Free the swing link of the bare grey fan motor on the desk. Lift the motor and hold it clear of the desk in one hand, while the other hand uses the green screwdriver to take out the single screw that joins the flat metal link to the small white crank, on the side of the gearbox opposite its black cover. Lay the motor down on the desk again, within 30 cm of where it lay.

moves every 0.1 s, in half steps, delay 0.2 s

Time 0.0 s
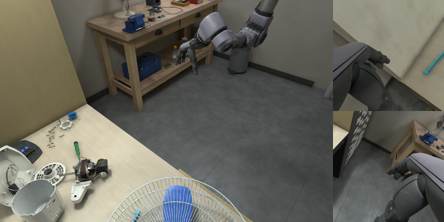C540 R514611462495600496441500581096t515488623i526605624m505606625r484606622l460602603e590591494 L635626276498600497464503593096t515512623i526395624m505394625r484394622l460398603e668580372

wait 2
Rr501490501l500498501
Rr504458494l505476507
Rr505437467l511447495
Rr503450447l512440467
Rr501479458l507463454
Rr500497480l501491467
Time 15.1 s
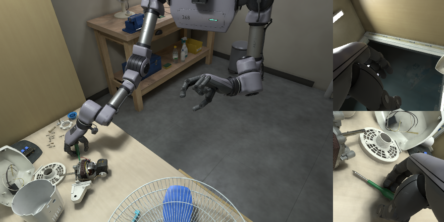C540 R389689414500600500410500457036t515521624i523572625m505572625r489540566l473538559e458623490 L512604393428537442564569465044t515483624i523423625m505423625r489460566l473463560e592636477

hold
hold
R500502500
R500504500
R500504500
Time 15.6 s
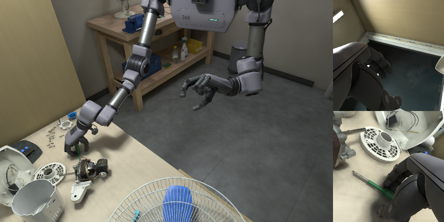C540 R389690414500600500410500457036t515521624i523572625m505572625r489540566l473538559e458623490 L512604393428537442564569465044t515483624i523423625m505423625r489460566l473463560e592636477

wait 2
R500502500
R500504500
R500504500
hold
Ri500501500
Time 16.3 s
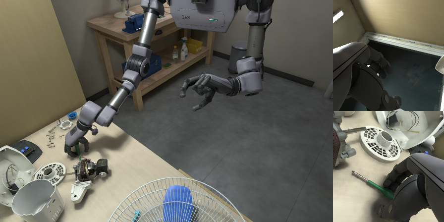C540 R389691414500600500410500457036t515521624i523572625m505572625r489540566l473538559e458623489 L512604393428537442564569465044t515483624i523423625m505423625r489460566l473463560e592636477

hold
Rt500502500i500499500m500499500
R500506500t500505500i500496500m500496500
hold
Ri500496500m500496500
Rt501506500i500496500m500496500
Ri500496500m500496500
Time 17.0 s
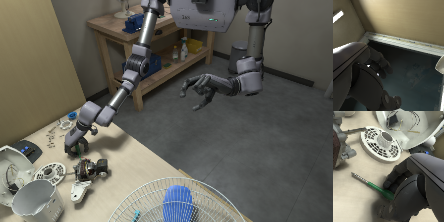C540 R389690414500600500410500457032t514521624i522568625m505568625r489540566l473538559e457622489 L512604393428537442564569465044t515483624i523423625m505423625r489460566l473463560e592636477

Rt501506500i500496500m500496500
Rt501508499i500496500m500496500
Ri500496500m500496500
Rt501508499i500496500m500496500
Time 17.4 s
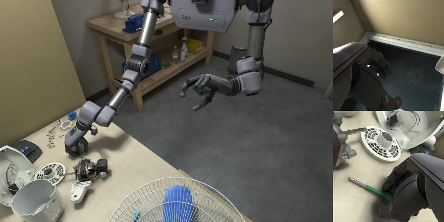C540 R389690414501600500410501457026t514522625i522563625m505563625r489540566l473538559e457622489 L512604393428537442564569465044t515483624i523423625m505423625r489460566l473463560e592636477

Rt501507500i500496500m500496500
Ri500496500m500496500
Rt501507500i500496500m500495500
Rt501504499i500495500m500501500
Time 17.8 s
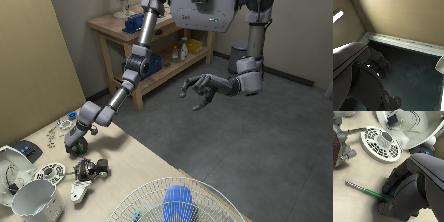C540 R389690414500600500410500457018t514525625i521558625m505559625r489540566l473538559e457622489 L512604393428537442564569465044t515483624i523423625m505423625r489460566l473463560e592636477

Ri500495500m500501500
R502508504t501506499i500499500m500498499
Rt501513497i500497498m500494498r500501499l500500499
Rt502520495i500495497m500492497r500500497l500500497
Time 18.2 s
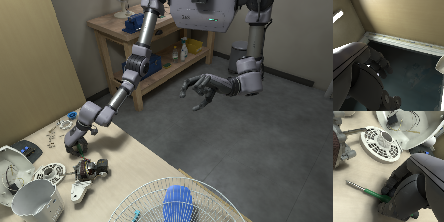C540 R389690414500600500410500457016t514525625i521555626m505558625r489540566l473538559e457622489 L512604393428537442564569465044t515483624i523423625m505423625r489460566l473463560e592637477

Rt502523493i499492496m500492496
Rt502522494r500500497l500500498
Rr500500497l500500498
Rm500492497r500500497l500500498
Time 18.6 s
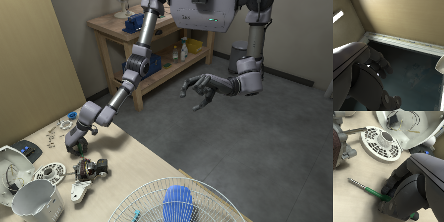C540 R389690414500600500410500457013t514527624i521555625m505556625r489540563l473538557e458622489 L512604393428537442564569465044t515483624i523423625m505423625r489460566l473463560e592636477

Rr500500497l500500498
hold
Rr500501497l500501498
hold
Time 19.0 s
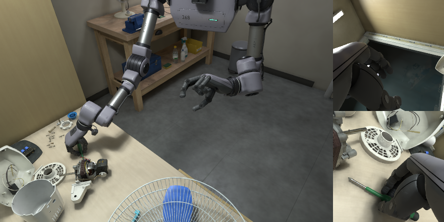C540 R389690414500600500410500457013t514528625i521555625m505556625r489540559l473538554e458622489 L512604393428537442564569465044t515483624i523423625m505423625r489460566l473463560e592636477

hold
R500504504m500492496r500501499l500501498 L507506487504494500500
R500498504 L514514473510486497500
R500492502 L521522458516480495500
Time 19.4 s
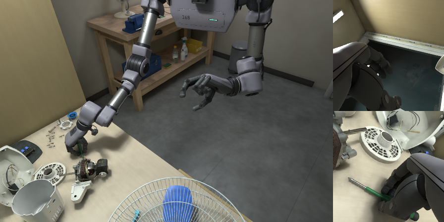C540 R389690414500600500410500457013t514528625i521555625m505556625r488541557l472539552e458623489 L513605392429538441564569468044t515483624i523423625m505423625r489460566l473463560e592636477

R498482500t502517495i499492497m500492496r500501499l500501499 L528528448518474497500
R500472500t501514497i499493498m500493497 L535528441518468497500
R502462502r500501499 L539526443518468497500
R501442508 L542524446516466499500
